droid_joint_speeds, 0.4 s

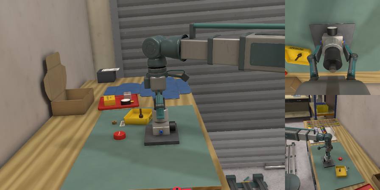R joints 29 93 72 72 0 -93 -30, 579 -291 99, 0 0 -100, -2 100 0, 65. Torso joints 668. Camera 557 742 447, 7 -96 -26, -100 -5 -8

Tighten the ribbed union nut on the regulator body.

[0.00, 0.00, 0.000, 0.000, 0.00, 0.00, -2.10, 0.33, 0.000]
